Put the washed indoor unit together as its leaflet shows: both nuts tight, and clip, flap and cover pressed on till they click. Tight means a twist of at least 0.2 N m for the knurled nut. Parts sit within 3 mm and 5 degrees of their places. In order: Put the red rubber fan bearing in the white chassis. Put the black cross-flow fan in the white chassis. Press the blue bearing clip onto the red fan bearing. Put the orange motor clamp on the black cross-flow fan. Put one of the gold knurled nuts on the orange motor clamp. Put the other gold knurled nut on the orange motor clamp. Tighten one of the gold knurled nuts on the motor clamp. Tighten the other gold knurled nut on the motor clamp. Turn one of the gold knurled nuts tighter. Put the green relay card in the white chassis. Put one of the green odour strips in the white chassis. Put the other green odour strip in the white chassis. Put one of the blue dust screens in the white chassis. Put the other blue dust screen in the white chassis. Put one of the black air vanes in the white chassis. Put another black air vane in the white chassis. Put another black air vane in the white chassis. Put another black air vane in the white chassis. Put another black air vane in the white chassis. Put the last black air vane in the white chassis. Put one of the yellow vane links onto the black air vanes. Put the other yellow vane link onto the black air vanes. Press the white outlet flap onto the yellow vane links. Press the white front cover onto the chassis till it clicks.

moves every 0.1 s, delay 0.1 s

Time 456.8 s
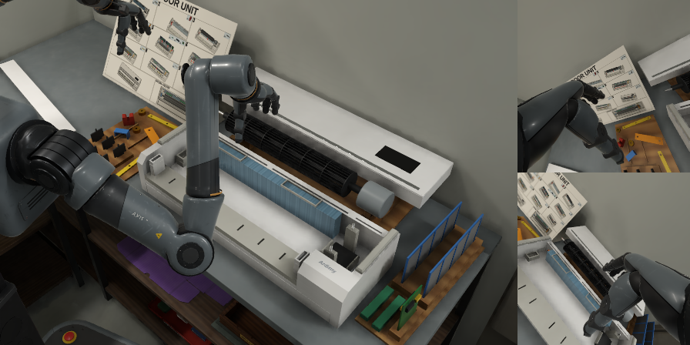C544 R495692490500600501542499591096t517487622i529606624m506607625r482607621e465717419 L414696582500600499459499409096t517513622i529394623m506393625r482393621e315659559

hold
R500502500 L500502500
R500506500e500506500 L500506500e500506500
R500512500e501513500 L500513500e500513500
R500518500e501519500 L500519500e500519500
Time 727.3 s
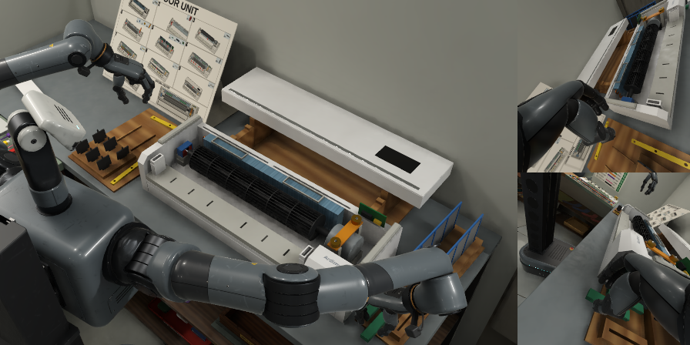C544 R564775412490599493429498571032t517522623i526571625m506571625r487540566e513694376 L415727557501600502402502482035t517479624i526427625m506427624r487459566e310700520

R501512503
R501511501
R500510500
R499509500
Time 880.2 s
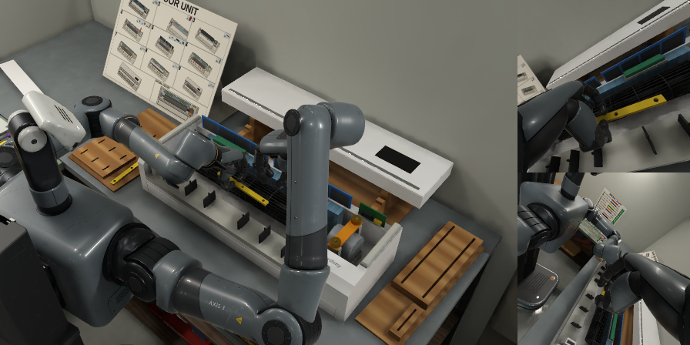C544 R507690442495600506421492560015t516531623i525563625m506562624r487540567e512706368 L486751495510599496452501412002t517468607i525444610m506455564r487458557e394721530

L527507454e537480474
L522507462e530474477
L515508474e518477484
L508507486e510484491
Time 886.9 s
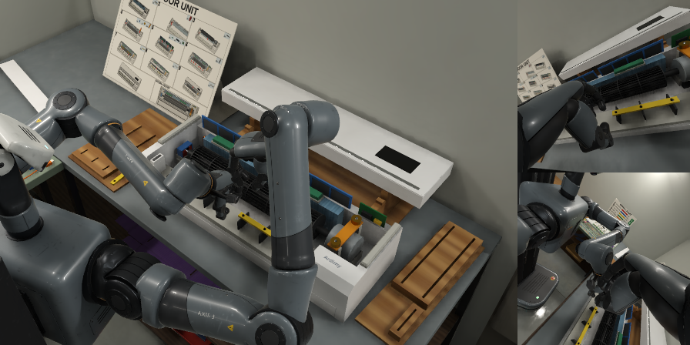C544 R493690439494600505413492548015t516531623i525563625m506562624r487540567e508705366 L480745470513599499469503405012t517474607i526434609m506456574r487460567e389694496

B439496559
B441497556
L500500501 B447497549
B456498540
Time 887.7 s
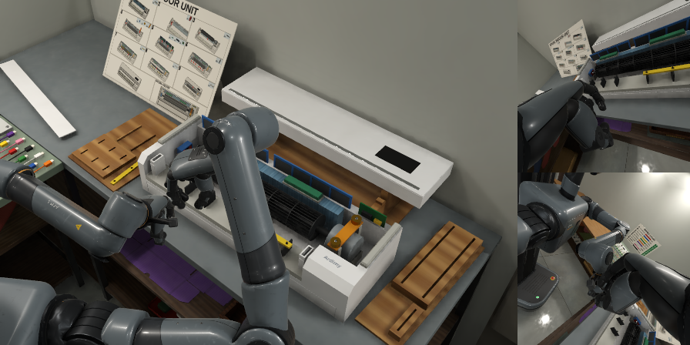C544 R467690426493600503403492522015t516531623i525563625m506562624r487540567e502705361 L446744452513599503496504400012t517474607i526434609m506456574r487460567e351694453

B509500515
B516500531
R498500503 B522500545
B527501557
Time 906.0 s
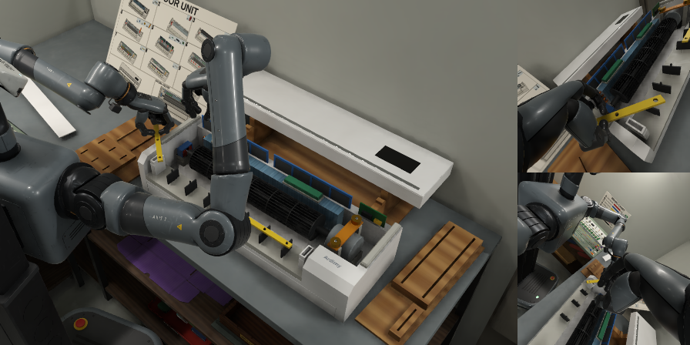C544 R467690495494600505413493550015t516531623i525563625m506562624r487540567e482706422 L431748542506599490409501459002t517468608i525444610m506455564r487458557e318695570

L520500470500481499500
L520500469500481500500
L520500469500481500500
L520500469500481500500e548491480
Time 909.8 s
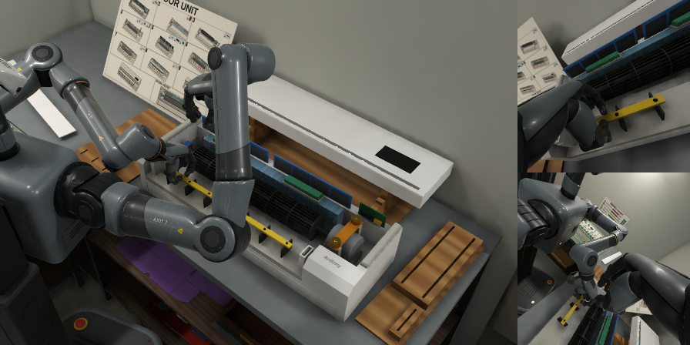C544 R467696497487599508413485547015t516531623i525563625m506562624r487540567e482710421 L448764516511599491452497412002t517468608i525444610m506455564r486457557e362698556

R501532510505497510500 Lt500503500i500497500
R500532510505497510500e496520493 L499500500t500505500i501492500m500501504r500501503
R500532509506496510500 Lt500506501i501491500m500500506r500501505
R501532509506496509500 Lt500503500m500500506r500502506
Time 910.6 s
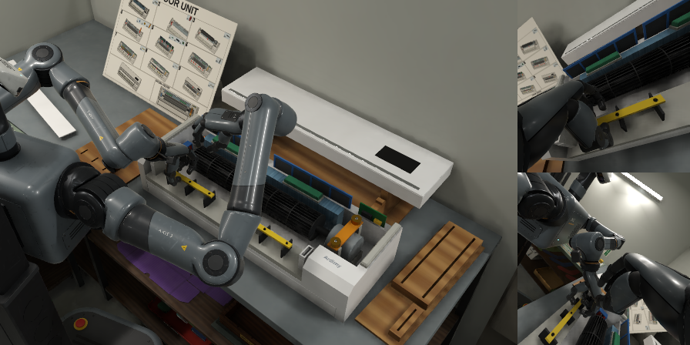C544 R467724506457588520418453531015t516531623i525563625m506562624r487540567e480728418 L448763516511599491452497412012t517474608i526434609m506456573r487460566e361698556

R501529509505497508500 L500476499
R500525508504498508500 L499476499
R500515505502498505500 L499485500
R500506501 L500494501
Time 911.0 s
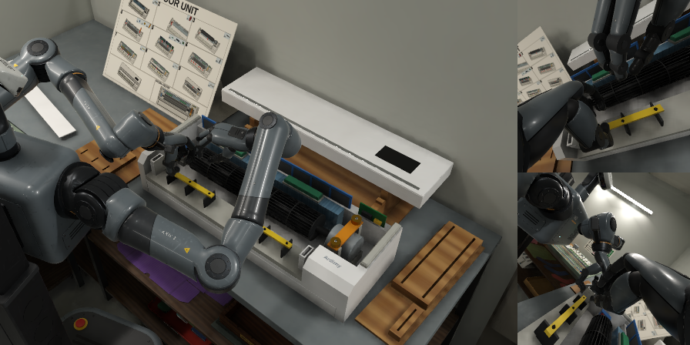C544 R467736509445581523423441524015t516531623i525563625m506562624r487540567e479735419 L448753516511599491452498412012t517474608i526434609m506456575r487460566e360695556

L500498500
hold
hold
hold
R500500501 L496489505500500501500
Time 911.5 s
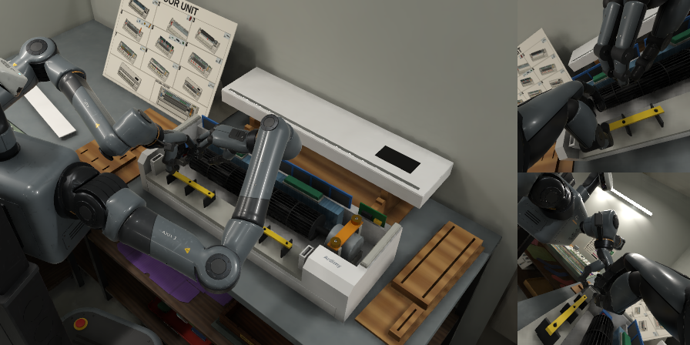C544 R467737509445580523423441524015t516531623i525563625m506562624r487540567e479736420 L448753516511599491452498412012t517474608i526434609m506456575r487460566e360694556

L489480512501501501500
L479486524501502501500
R498499502500501500500 L469497536502502502500e461496521
R492498512498503500500 L465502541502501502500e455498521
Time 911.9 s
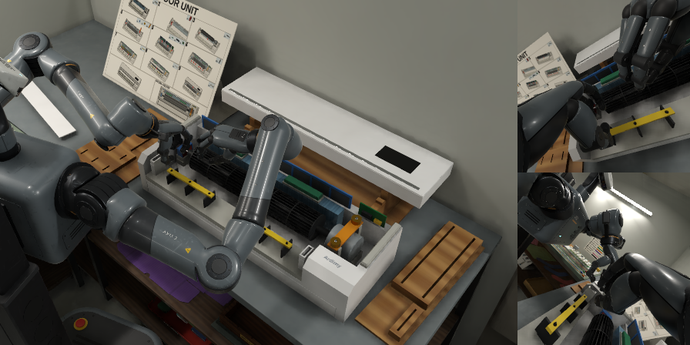C544 R467737509445580523423441524015t516531623i525563625m506562624r487540567e479736420 L444747522510599492451498413012t517474608i526434609m506456575r487460566e354692560

R485497522495506501500e503507511 L464503542502501502500e453500518
R478496533492509502500e503515520 L465504542502502502500e452503514
R473494540490510502500e507505522 L465504541502502502500e451502511
R471494543490511502500e511490520 L465504541502502502500e451502507
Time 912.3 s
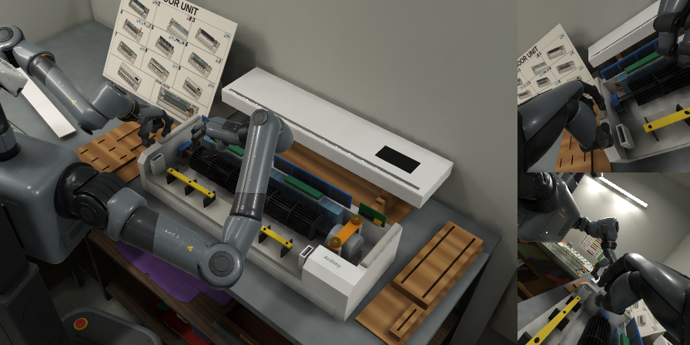C544 R461736518446581521426442534015t516531623i525563625m506562624r487540567e480739425 L428749540507600495449500414012t517474608i526434609m506456575r487460566e333692568

R470494543490512502500 L464504541502501502500e450502503
R471494543490512502500 L464504541502501502500e451503499
R471494543491512502500 L465504541502502503500e453503496
R471494544491513502500 L466504541e456501492
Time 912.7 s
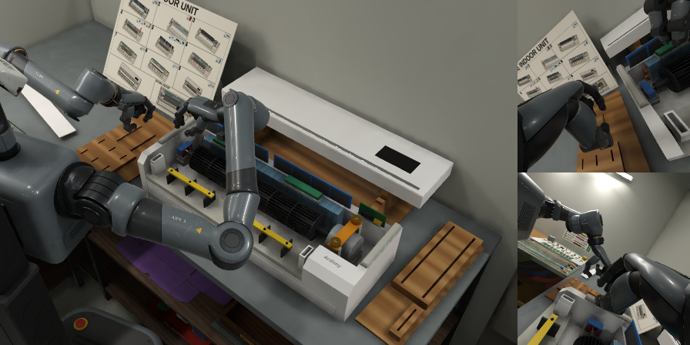C544 R449733537446583516435447555015t516531623i525563625m506562624r487540567e485731435 L413750559504600498447501415012t517474608i526434609m506456575r487460566e311693569

R471494544490513502500 L465504541501501502500
R472494543490512502500 L464503541502502502500
R472493543491512502500 L464504540502502502500
R471494544491513502500 L464504539502501502500
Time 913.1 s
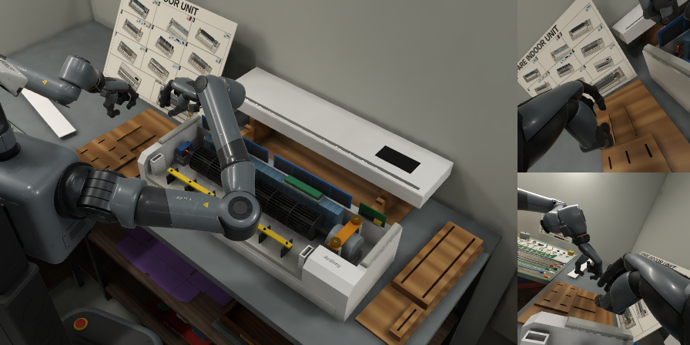C544 R436731556446583512448456573015t516531623i525563625m506562624r487540567e489724449 L397752577501600500444501417012t517474608i526434609m506456575r487460566e291694565

R471494544491513502500 L463503539502501502500
R471494544491512502500 L462504538502502502500e470496481
R471494543490512501500 L462504538502502501500
R471495543490513501500 L461503537502501501500
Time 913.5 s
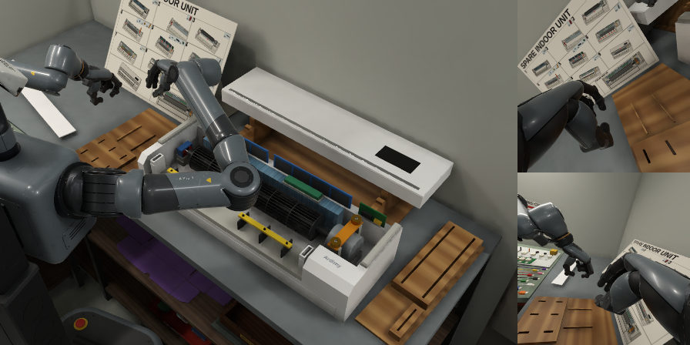C544 R424728575445583509463466587015t516531623i525563625m506562624r487540567e488721469 L381754595498600503442502418012t517474608i526434609m506456575r487460566e277694558

R470495543491513502500 L460504536502501502500
R468497541491514502500 L460504535502502502500
R467500537491515502500 L459504535502502502500
R466503532491516501500 L458504534502501502500
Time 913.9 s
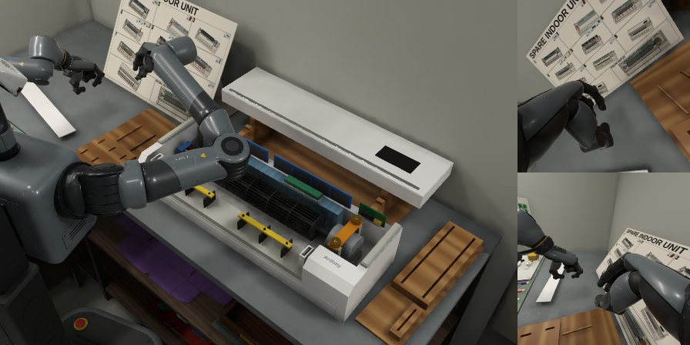C544 R411726594444583506480480596015t516531623i525563625m506562624r487540567e482717490 L363756611496600506440502420012t517474608i526434609m506456575r487460566e268694551

R465506526492517501500 L458504533503501502500
R466509520494517501500 L457504532503502502500
R467512514494517501500 L457504532502502501500
R467514508495518500500e480499521 L457504531502501501500e497497495
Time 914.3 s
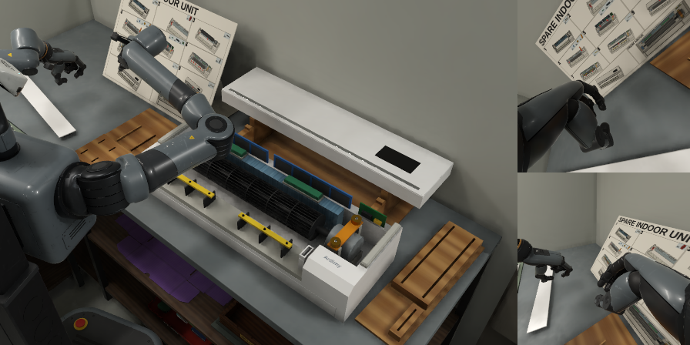C544 R396729606444583508504493600015t516531623i525563625m506562624r487540567e472716504 L344758626493599510438503422012t517474608i526434609m506456575r487460566e264694546

R467516503496518500500 L456504530502501502500
R467518497496517500500 L456503530502502502500
R467521493497517499500 L455504530502502502500
R467523489497518498500 L455504530503502502500
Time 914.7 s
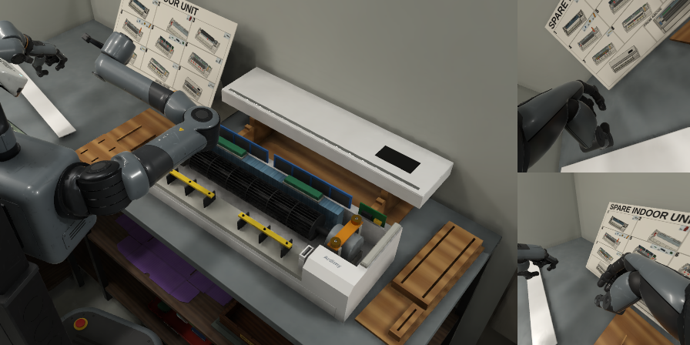C544 R382736608447583516530501595015t516531623i525563625m506562624r487540567e463717513 L325760640491599512436504424012t517474608i526434609m506456575r487460566e263694544

R468523487498518499500 L456504530503502502500
R468523485498517499500 L456504529502501502500
R469524484498517498500e468506516 L456504529502501502500
R469524485498517498500e465505515 L455504530502502503500
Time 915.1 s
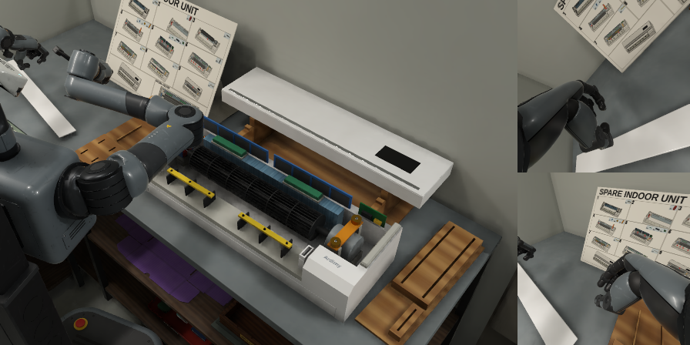C544 R368746603454585526554503584015t516531623i525563625m506562624r487540567e452721520 L305762654489598516434505425012t517474608i526434609m506456575r487460566e264696547

R468524485497517499500e461505514 L456504529502502503500
R468524485497518499500e458500513 L462504525502501502500
R469524485498517498500 L470502520502501502500
R473520487498514498500 L482500512
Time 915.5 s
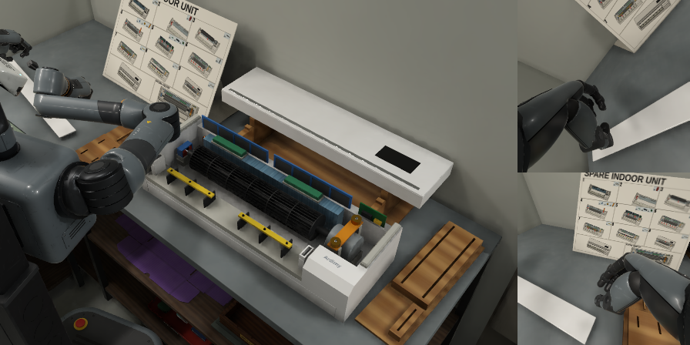C544 R354757597464587534575505566015t516531623i525563625m506562624r487540567e435722526 L287764666487597518432505427012t517474608i526434609m506456575r487460566e270702554

R479516490498512499500 L493500504
R488509494499507500500
R496503497500502500500 L500499500501500500500
R500501499
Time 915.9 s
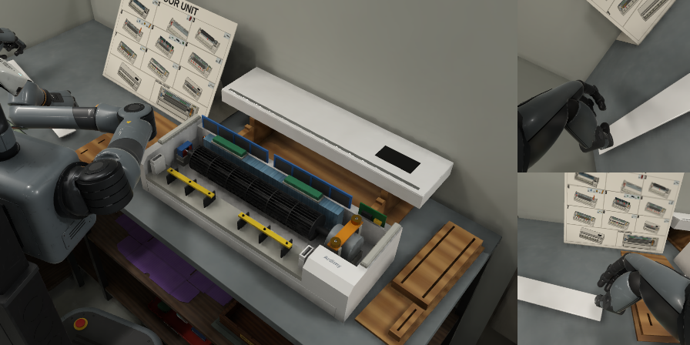C544 R345764592472588537585505552015t516531623i525562625m506562624r487540567e421725528 L282765669486597519431504428012t517474608i526434609m506456575r487460566e273704557

R500500500500500500500
hold
hold
hold
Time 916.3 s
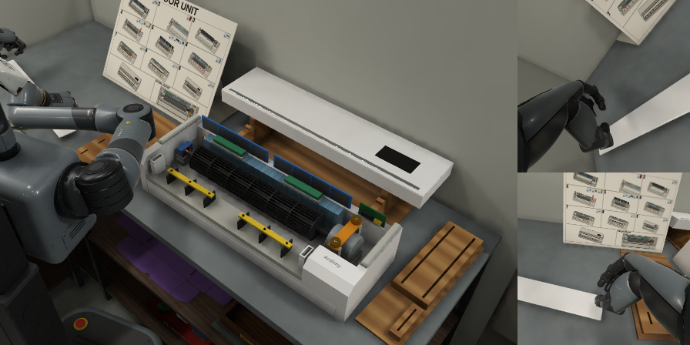C544 R345764592472588538585505552015t516531623i525563625m506562624r487540567e420725528 L282765670486597520431505428012t517474608i526434609m506456575r487460566e273704557

Lt500502504i500496506
Lt500512512i501484514
Lt500525515i502470515
Lt500532510i502470508
Lt500526503i502478501
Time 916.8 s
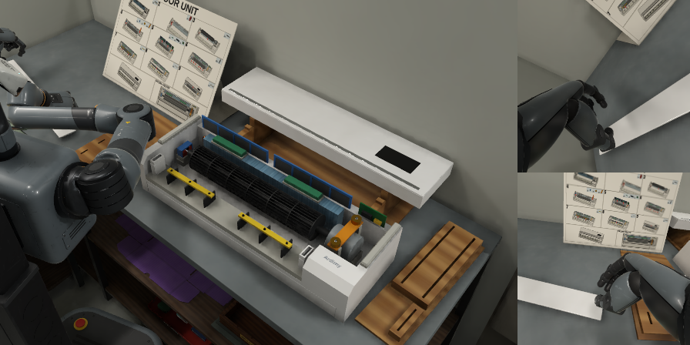C544 R345764592472588538585505552015t516531623i525563625m506562624r487540567e420725528 L282765670486597520431505428033t517486620i527417623m506456575r487460566e273704557

hold
Lt500506498
hold
hold
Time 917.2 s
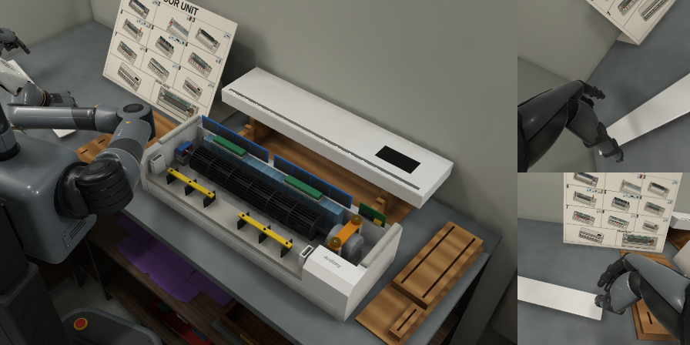C544 R345764592472588538585505552015t516531623i525563625m506562624r487540567e420725528 L282765670486597520431505428069t517511622i529395624m506456575r487460566e273704557

Rt500497501i500504501m500498499
Rt500486503i501517503m500488489
Rt500470502i503532502m500480471
Rt501462498i504536498m500486461
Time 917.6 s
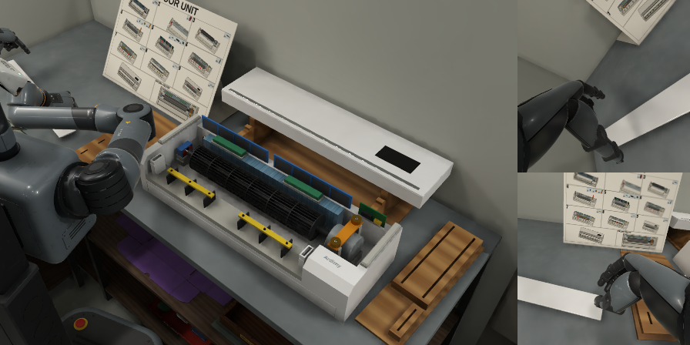C544 R345764592472588538585505552020t516527625i525568627m506558621r487540567e420725528 L282765670486597520431505428070t516512622i529395624m506456575r487460566e273704557

Rt501470496i503525496m500495465
Rm500500480
Rt500493498
Rm500500497
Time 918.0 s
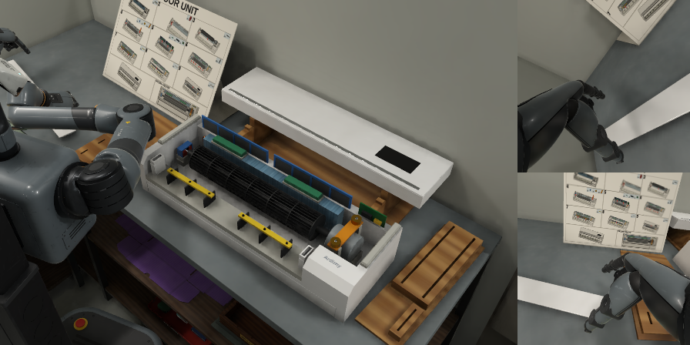C544 R345764592472588538585505552067t517490623i529603624m506544578r487540567e420725528 L282765670486597520431505428070t516512622i529395624m506456575r487460566e273704557

Ri500501500
hold
hold
R500510499t500504501i500496501 L501509500t500488502i499509501
R500520499t500510502i499491501 L501519500i498515501
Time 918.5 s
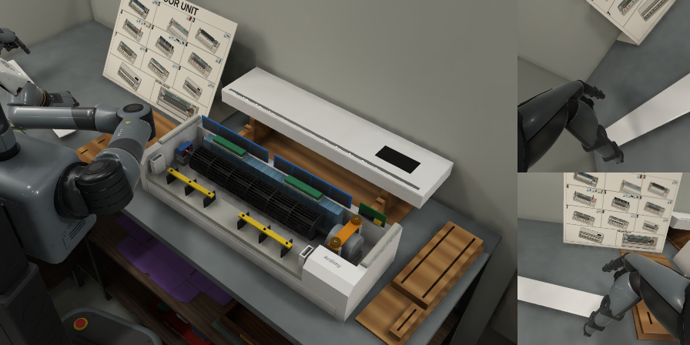C544 R345765592472588538585505552070t517487622i529604624m506544575r487540567e420725528 L282765670486597520431505428070t516512622i529395624m506456575r487460566e273704557

R500523500t500510501i499489500 L500523500t500489502
R500521500i499491499e499505499 L500521500t500493500i499505500
R500513500t500504500i500498499 L500514499t501494501i500503501
R501505500t500501500i500499500 L500505500t500487501i499511501m500500498r500500498
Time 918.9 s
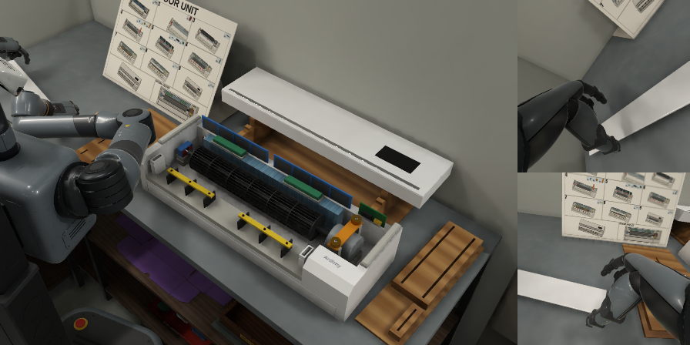C544 R345774592472588538585505552053t517498623i528591625m506544575r487540567e420729527 L282774669486597520431505428049t517498624i528409625m506456575r487460566e274708558

Rt500509501i499492501m500500499r500500499 L500501500t500499500i500501500m500500501r500500501
Rt500503500i500498500m500500499r500500501 Lt500503499m500500501r500500501
Rt500506500i500495500r500500499 Lt500506499m500500501
Rt500499500i501503500m500500501r500500501
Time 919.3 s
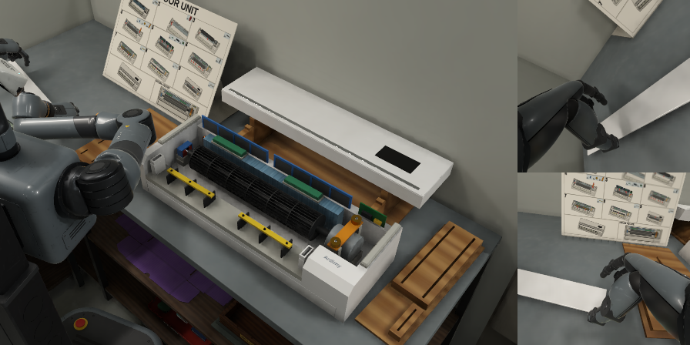C544 R345775592472588538585505552046t517503624i527587625m506544574r487540567e420729527 L282775669486597520431505428045t517496624i527412625m506456575r487460567e274709558

Rm500500501 Li500499500
hold
L501500500
R499502500 L502505501
R498505499 L503511501
R498509499 L502514501e505504503
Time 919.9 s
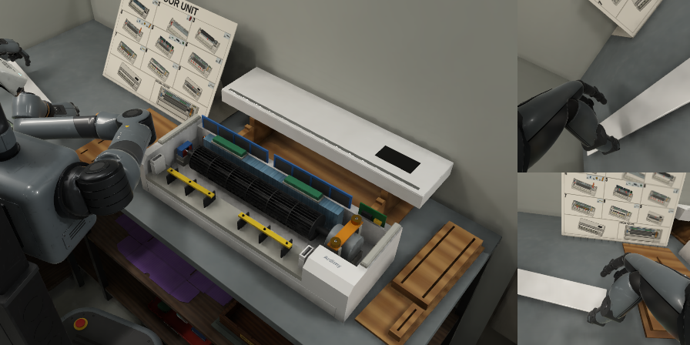C544 R345775592472588538585505552048t517502624i527589625m506544575r487540567e420729527 L282776670486597520431505428048t517498623i527410625m506456575r487460567e275709558

R500512500 L500514500
R501513500 L500513500
R500512500 L500512500
R499509500e499499500 L500509500
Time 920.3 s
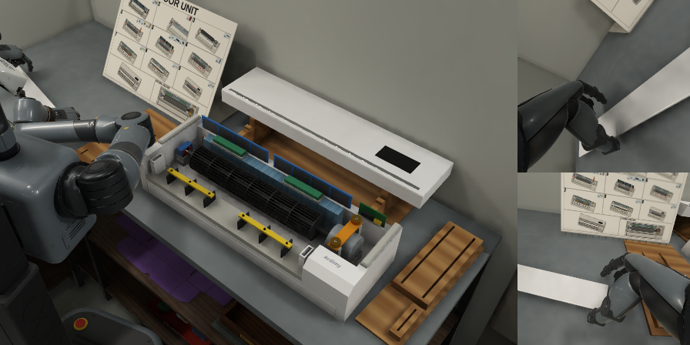C544 R344780592472588538585505552048t517502624i527589625m506544575r487540567e419731526 L283782670486597520431505428048t517498623i527410625m506456575r487460567e276712560

R500507499e499494502 L500507500
R501504500e500493502 L500504500
R500502500e499493502 L500502499
hold
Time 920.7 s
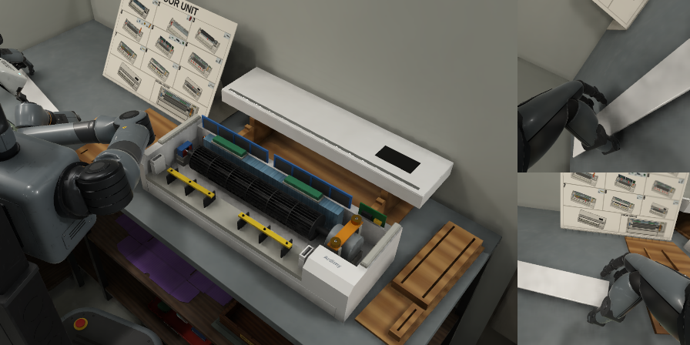C544 R344783592472588538585505552048t517502624i527589625m506544575r487540567e419730527 L283786670486597520431505428048t517498623i527410625m506456575r487460567e277714560

hold
L500500500
hold
hold
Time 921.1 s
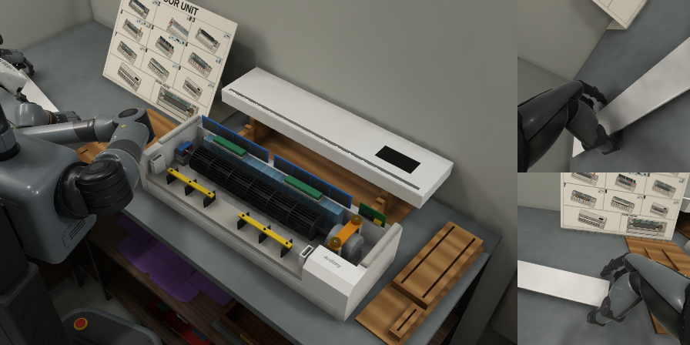C544 R344784592472588538585505552048t517502624i527589625m506544575r487540567e419729527 L282786670486597520431505428048t517498623i527410625m506456575r487460567e277714560

R501501500 L500499500
R501502500 L501498500
R501502500
hold
hold
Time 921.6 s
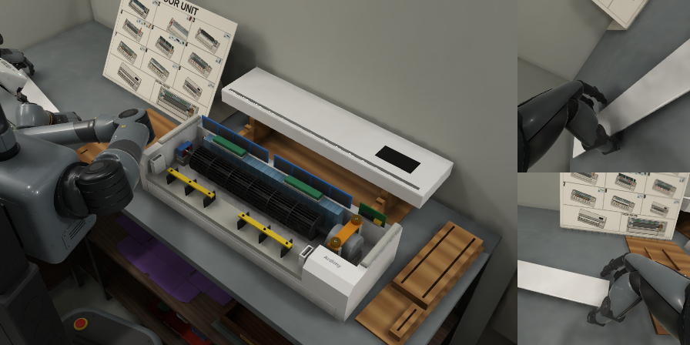C544 R344784592472588538585505552048t517502624i527589625m506544575r487540567e419729527 L283785670486597520431505428048t517498623i527410625m506456575r487460567e277714560

hold
Rt500503500i500497500 Lt500495500i500504500
hold
Lt500495500i500504500
Rt500503500i500497500 Lt500496500i500504500
Ri500497500 Lt500496500i500504500
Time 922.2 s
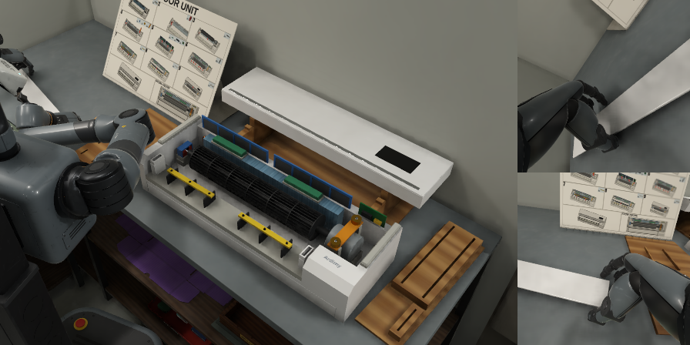C544 R344784592472588538585505552044t517505624i527587625m506544575r487540567e419729527 L283785670486597520431505428042t517493623i527414625m506456575r487460567e277714560

Ri500497500 Lt500496500i500504500
Rt500502500i500497500 Li500504500
Ri500496500 Lt500501500i500505500
Rt500502500 Lt500499500i500502500
Rt500502500i500496500 Lt501494500i500505499m500500498r500500498
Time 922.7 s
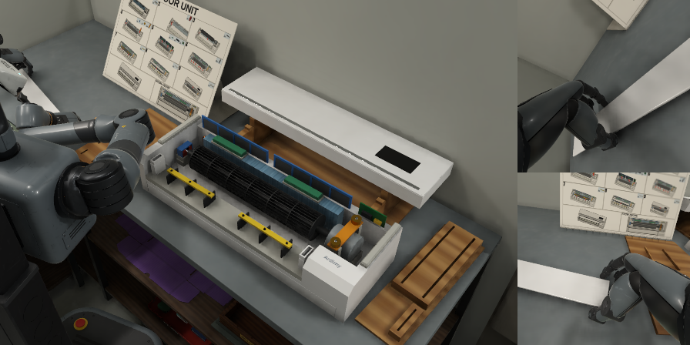C544 R344784592472588538585505552039t517508624i527583625m506544575r487540567e419729527 L283785670486597520431505428036t517490623i527419625m506456575r487460567e277714560

Ri500495500 Lt501488500i500508499m500500497r500500497
Rt500498500i500500499 Lt501487500i499510499m500500497
Rt500502500i500497499m500500499r500500499 Lt501487499i499512499m500500497r500500497
Rt500508500i499493499m500500497r500500497 Lm500500497r500500497
Rt500512500i499489499 Lm500500497r500500497
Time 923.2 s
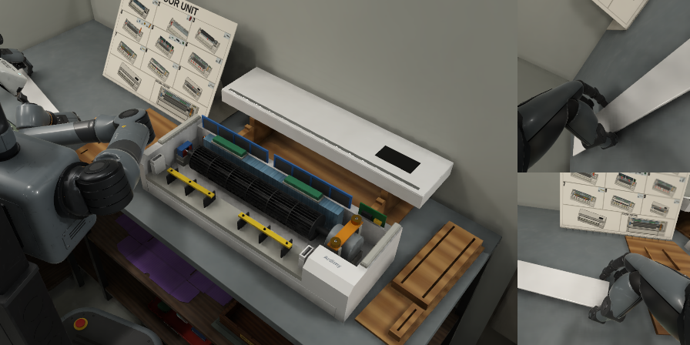C544 R344784592472588538585505552038t517507624i527580625m506544575r487540567e419729527 L283785670486597520431505428034t516489624i527420625m506456571r487460564e277714560

Rm500500497r500500497 Lm500500497r500500497
R500499500t501512499i499488498m500500497r500500497 L500499500
R500497500m500500497r500500497 L500497500m500500497r500499497
R500494500t501511499m500500497r500500497 L500494500
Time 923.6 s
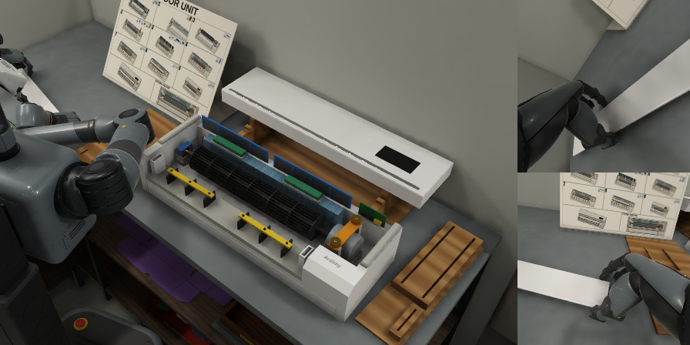C544 R344784593472588538585505552035t517510624i526578625m506544571r487540563e419729527 L283785670486597520431505428034t516488624i527420625m506456568r487460560e277714560

R500491500m500500497r500500497 L500490500m500500497r500499498
R501489499 L500488499
R501488499i499489499m500500497r500501497 L500487499
R500490500 L500490500m500499499r500499499
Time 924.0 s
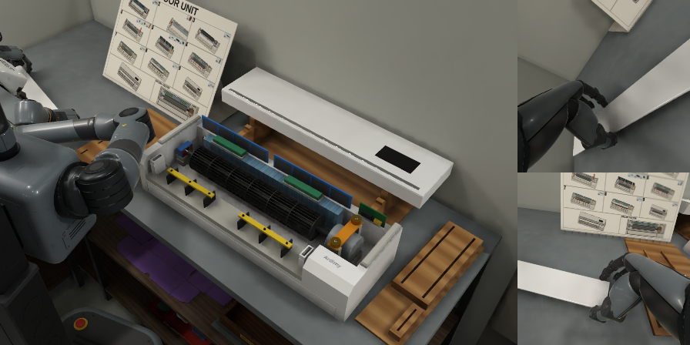C544 R344781593472588538585505552035t517509624i526578625m506544568r487540559e419728527 L283782670486597520431505428034t516488624i527420625m506456565r487458557e276712560

R500495500m500500497 L500495500
Rr500501499
hold
hold
